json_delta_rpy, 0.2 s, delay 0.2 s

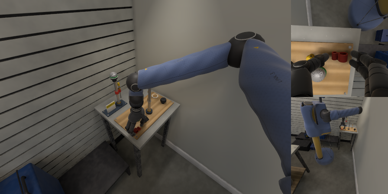R 574 161 804, -3 3 -100, -86 51 4, 63, tips 0 -43 176, 15 42 178, -15 42 178. Base. Head 11 40. Camera 140 15 1461, 75 15 -65, 20 -98 0

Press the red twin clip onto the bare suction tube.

{"arm": {"position": {"x": 0.5, "y": 0.0, "z": -0.5}}}
